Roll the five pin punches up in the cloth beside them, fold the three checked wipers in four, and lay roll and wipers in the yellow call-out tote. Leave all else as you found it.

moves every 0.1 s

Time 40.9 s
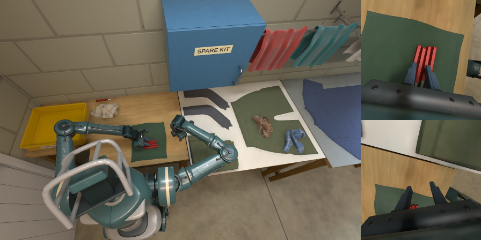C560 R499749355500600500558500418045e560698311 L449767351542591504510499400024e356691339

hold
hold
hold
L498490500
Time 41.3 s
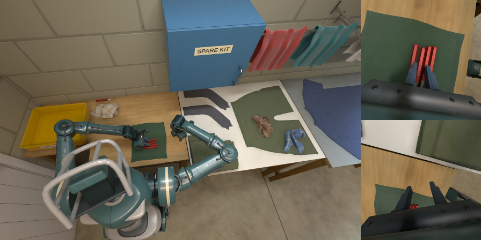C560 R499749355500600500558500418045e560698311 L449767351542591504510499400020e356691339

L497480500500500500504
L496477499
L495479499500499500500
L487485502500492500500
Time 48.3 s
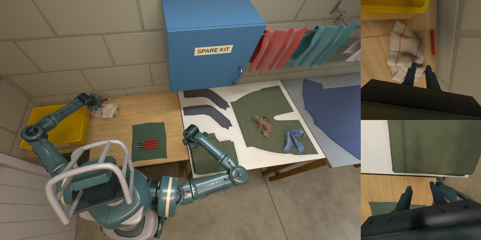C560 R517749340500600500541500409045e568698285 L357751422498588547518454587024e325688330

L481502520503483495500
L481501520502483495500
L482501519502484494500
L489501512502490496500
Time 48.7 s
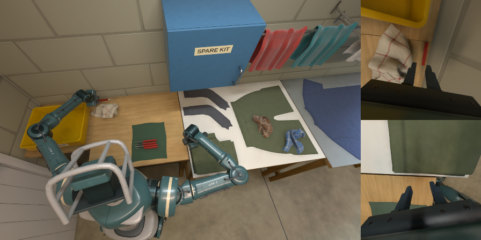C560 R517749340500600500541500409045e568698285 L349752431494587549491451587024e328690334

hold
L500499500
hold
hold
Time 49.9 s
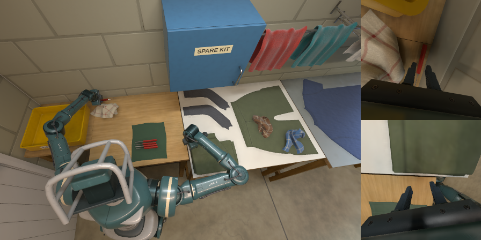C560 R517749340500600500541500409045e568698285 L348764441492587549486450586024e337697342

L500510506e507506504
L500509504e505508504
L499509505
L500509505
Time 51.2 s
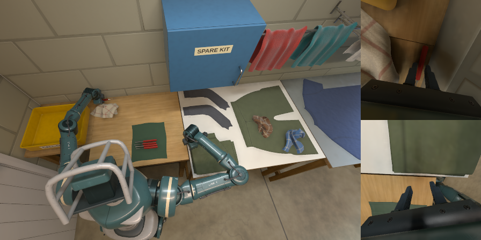C560 R517749340500600500541500409045e568698285 L348770444493592539485460590020e350705348

hold
L499499500500500500500
L500500500500500500496
hold
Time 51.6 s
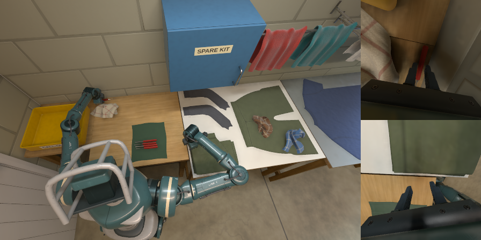C560 R517749340500600500541500409045e568698285 L348770444493592538485461591020e351705349

L500501500500500500493
hold
L500501500500500500495
hold
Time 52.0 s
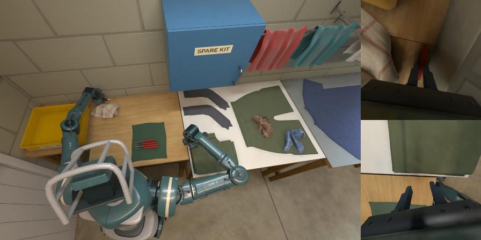C560 R517749340500600500541500409045e568698285 L348770444493592539485461591013e351705349

L500501500500500500495
L500501500500500500504
hold
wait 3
R497500505500496500500 L500496498
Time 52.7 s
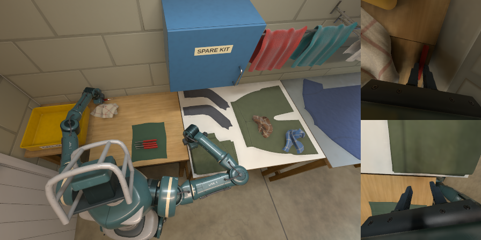C560 R517749340500600500541500409045e568698285 L348770444493592539485461591013e351705349

R495500510500492500500 L500491496
R494500512500490500500 L499486496
R495500511500490500500 L501485495
R495500511500490500500 L504479489
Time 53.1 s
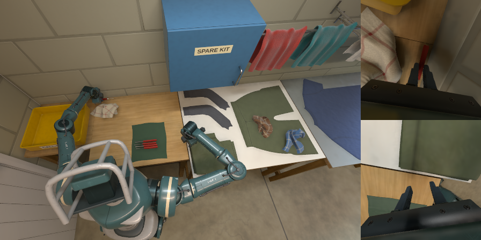C560 R514749345500600500554500416045e566697290 L348765442493592538485461591013e346701347

R495500511500490500500 L506473482
R494500511500491500500 L507469479e477473484
R494500511500491500500 L510472479e482476485
R495500511500490500500 L520482480499502500500e487483487
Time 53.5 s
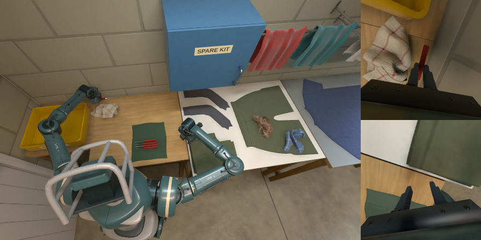C560 R512749350500600500566500425045e564697296 L353752433494592539485460591013e336691340

R495500511500490500500 L529494480499504500500e492490492
R495500512500490500500 L534499480500504500500e495491494
R494500512501491500500 L534499480500504500500
R494500511501491500500 L534499480500505500500
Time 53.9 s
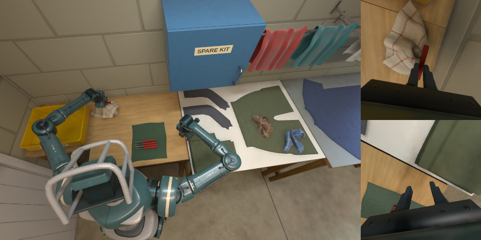C560 R509749355500600500576500435045e562696300 L367752424496592539491461592013e333687337

R495500511500490500500 L534500480500505500500
R495500512500490500500 L534500480500505500500
R494500512500491500500 L535499480500505500500e505492502
R494500511500491500500 L535499480500504500500e507491503
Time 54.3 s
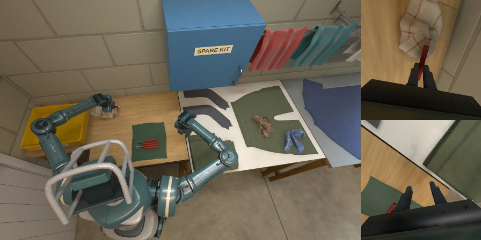C560 R507749361500600500585500447045e559696305 L382751415499592540498460592013e334684337

R495500511500490500500 L534500480499504500500e509492504
R495500511500490500500 L534500480499505500500
R495499511501491500500 L534499480500505500500
R494499511501491500500 L534499479500505500500
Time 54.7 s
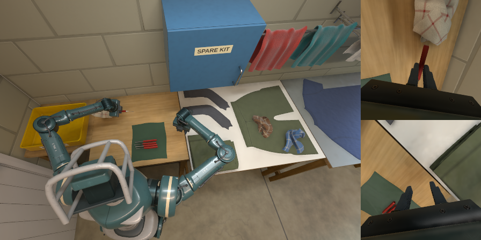C560 R505749366500600500592500460045e556696310 L397751405502592539505461592013e338681339

R495500511500491500500 L532499481500504500500
R497500507500494500500 L519500489
L507500496
hold
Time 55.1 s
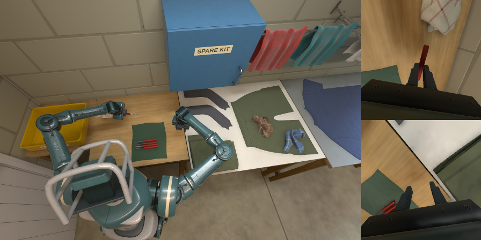C560 R504749368500600500594500467045e555696312 L404751401503592539507461592013e341681341

R500500500
B499500501
B495496506
B487488514
B478479524
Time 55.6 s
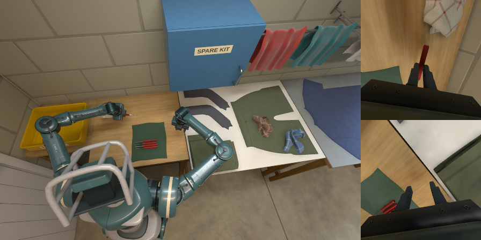C560 R503749368500600500595500468045e555696312 L403752400502592539506461592013e341681336

B472473532
B468469537
B467469537
B468470536
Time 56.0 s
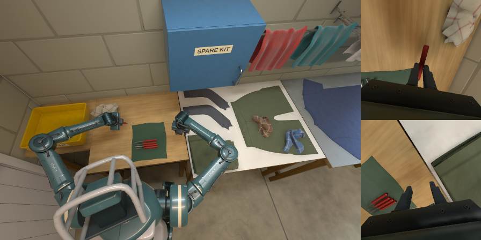C560 R503749359500600500598500479045e561696310 L401751380498592539495461592013e345681312

B472474531
B479481523
B488489514
hold
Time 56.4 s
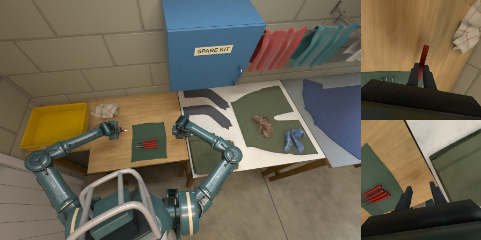C560 R504749353499600500599501486045e565696309 L400751366495592539489461591013e350681294

L499501501
hold
hold
hold
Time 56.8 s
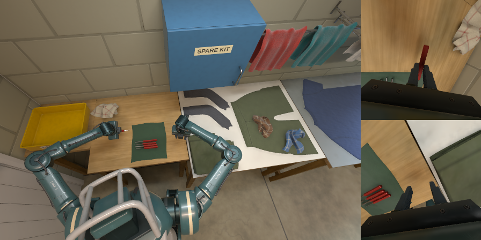C560 R504749354500600500599500486045e564696309 L399751367495592539489461591013e349681295

hold
hold
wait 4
L513502494501500500500
L527504488502501500500
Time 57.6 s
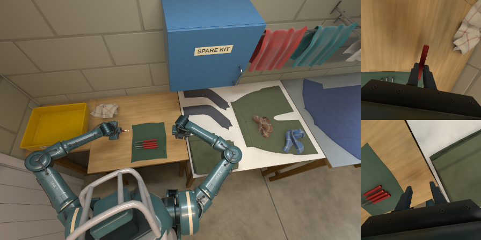C560 R504749353500600500599500486045e564696309 L401752366495592539488461591013e350681295

L533505485503501501500
L531505486
L529505487502501500500
L528505487502501500500e505526512
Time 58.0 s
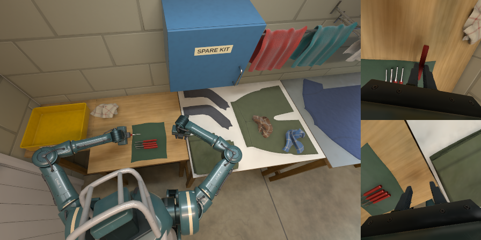C560 R504749353500600500599500486045e564696309 L415754359495591542490458590013e356680300

L529504487502501500500e500561514
L528505487502501500500e504573513
L529505488503501501500e515567511
L530505487503500501500e522559509
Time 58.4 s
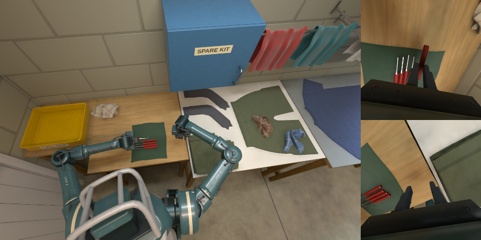C560 R504749353500600500599500486045e564696309 L428756353495589545492455589013e359708305

L531505486503500500500e528550507
L532506486503501500500e531544505
L527507491e529533503
L521511497e523522502
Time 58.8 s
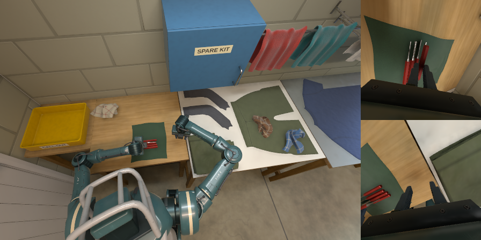C560 R504749353500600500599500486045e564696309 L441759347496588548492452587013e371727307

L513510500
L506505500
hold
hold
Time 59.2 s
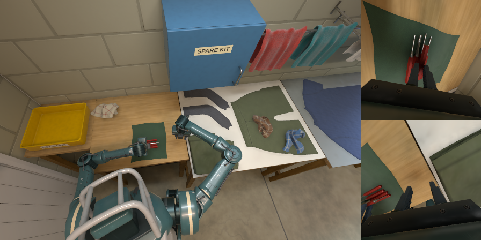C560 R504749353500600500599500486045e564696309 L445762347496588548492452587013e375729308

hold
L500503500
L500506499
L500508499
L500508499
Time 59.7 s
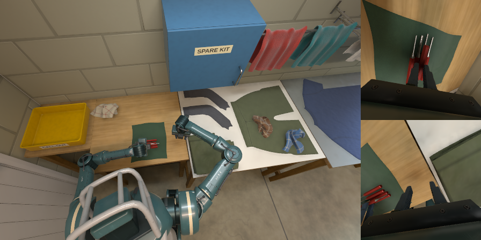C560 R504749353500600500599500486045e564696309 L445764347496588548492452587013e375731307

L500506500
L500504500
L500503500
L500503500500500500510
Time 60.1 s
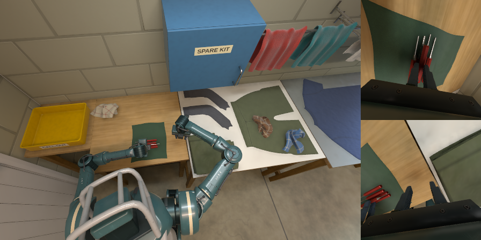C560 R504749353500600500599500486045e564696309 L445766347496588548492452587013e374732307

L500501500500500500506
hold
hold
hold
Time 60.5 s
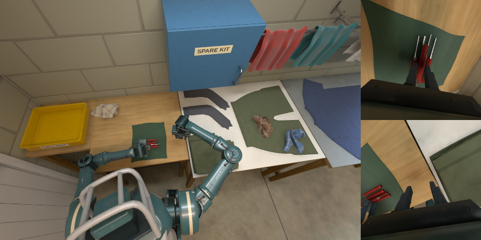C560 R504749353500600500599500486045e564696309 L445766347496588548492452587019e374732307

hold
L500495498
L500490495
L501487494
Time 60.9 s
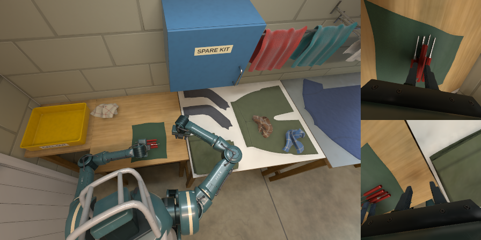C560 R504749353500600500599500486045e564696309 L445764346496588548492452587019e374731307

L500488494500501501504e502500501
L497492495498507502500
L493496496495513504504
L491496496494516505500
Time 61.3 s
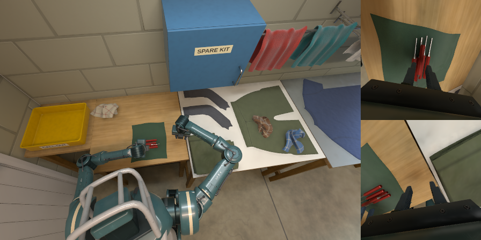C560 R504749353500600500599500486045e564696309 L443760344498589545503455589025e373730307

L491497495494517505503
L491497495494518504500
L491497496493517504503
L491497496493517505500
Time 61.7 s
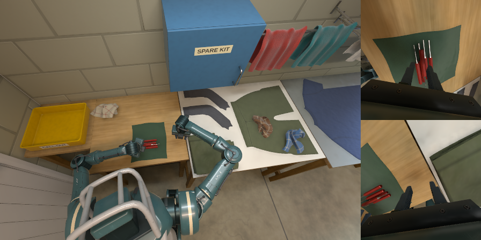C560 R504749353500600500599500486045e564696309 L440759342502593537529464589031e367727305

L490497495494517505503
L490497495494517504500
L490497495494517504503e491489498
L491497496494517505500
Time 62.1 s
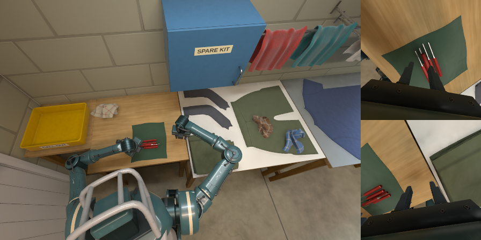C560 R504749353500600500599500486045e564696309 L436758340504596529551473582037e362723304

L490496496494517505500
L490496495493517505500
L490497495494517505505
L490497495494516504500
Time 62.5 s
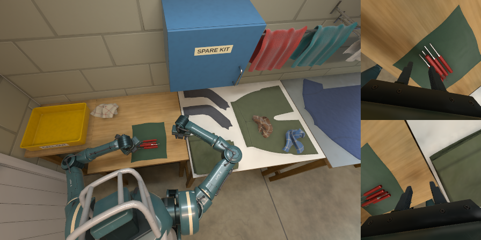C560 R504749353500600500599500486045e564696309 L431756338503598519572484567041e360720304

L490497495494517505503e493488499
L490496495494517505500e495486500
L490496496494515504500e496487500
L493498498496509503500e497490500
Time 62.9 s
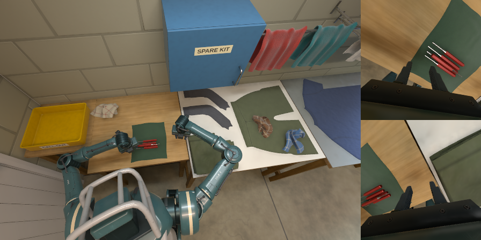C560 R504749353500600500599500486045e564696309 L427755336500599511588495547045e358715303

L498500499e498495500
L501500500500501500500
hold
L500500500
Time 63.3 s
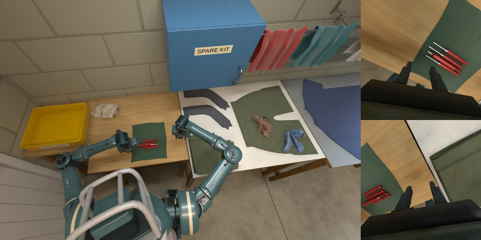C560 R504749353500600500599500486045e564696309 L426754336499600509591497542045e357714304

R498501499 L500500499
R490505491502498500500 L501503496501503501500
R480509484505496500497 L502506492503506501497
R476511480506495500500 L503508490504507501500
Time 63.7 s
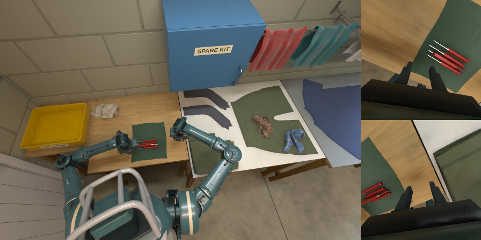C560 R499751350500600504599501489042e564697309 L426756334499599511592497538042e357714303

R475512480506495500500 L503508491504507502500
R476512480505495500500 L502507492503507502500
R475511480505495500500 L503507491503508502500
R475511480506495500500 L502508490503508502500
